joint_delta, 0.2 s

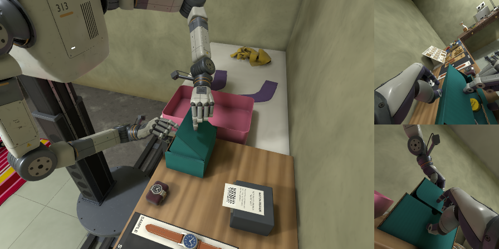R joints 0 12 -71 84 -111 -78 114, 397 17 887, 95 1 -30, 30 0 95, 43, tips 15 7 124, 14 86 125, 7 44 74, -10 40 66, -22 39 59. L joints 79 43 -115 104 21 10 47, 478 9 961, 12 -49 -86, -21 84 -50, 3, tips 14 -35 124, 16 -61 125, 6 -43 75, -10 -40 66, -21 -39 60. Torso joints 799. Base. Camera 613 -511 1443, -23 71 -66, 95 31 1

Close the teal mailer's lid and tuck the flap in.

R512484492441473467544501t500500500i500502500m500500499r500500500l501500499 L478502509498496498489504t504504500i499499500m500500500r500500500l500500500 B500500500
